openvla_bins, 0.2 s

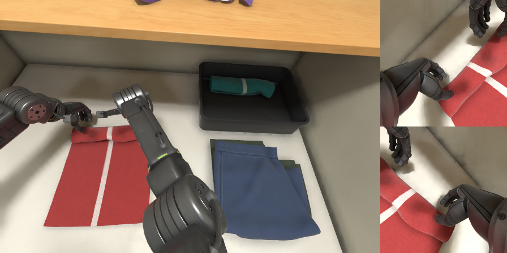R -199 -19 623, -12 65 75, -23 -75 62, 28, tips 13 21 104, 17 61 105, 4 62 105, -11 63 103, -24 65 92. L -354 -7 606, 1 65 76, -9 76 -65, 34, tips 13 -16 105, 17 -63 105, 3 -63 105, -11 -63 102, -23 -65 92. Base. Camera 590, 7 -52 -85

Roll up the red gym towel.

127 133 138 128 128 128 106 129 128 128 128 129 128 128 128 128 128 128 128 128 128 128 127 133 138 128 128 128 109 128 128 128 128 128 128 128 128 128 128 128 128 128 128 128 128 128 128
